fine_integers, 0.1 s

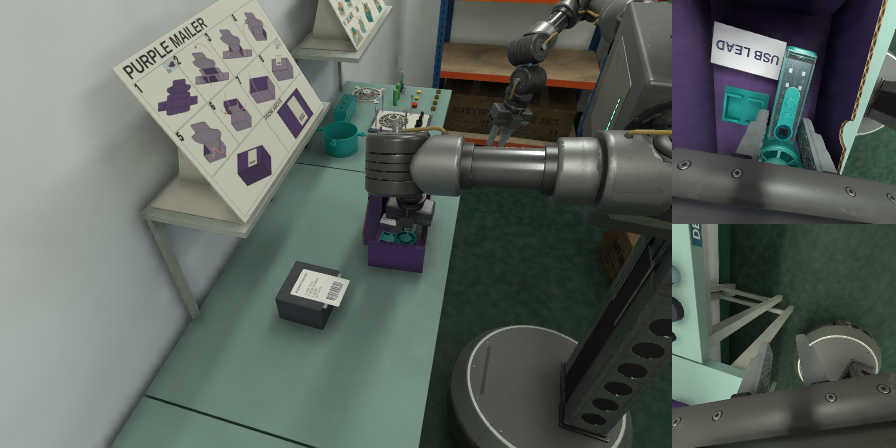R 311 -402 76, 22 5 -97, -85 -48 -22, 30. L 467 44 41, 1 -14 -99, -100 -3 0, 37. Base. Camera 301 857 841, 30 -67 -68, -93 -37 -5
31089,-40238,7606,-25637,15127,-2541,2956,46670,4356,4123,21832,-21176,1572,3655,0,0,0

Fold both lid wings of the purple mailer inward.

34178,-36198,10645,-28194,10238,-2375,3556,46701,4279,8041,21826,-21185,1581,3655,-13,0,0
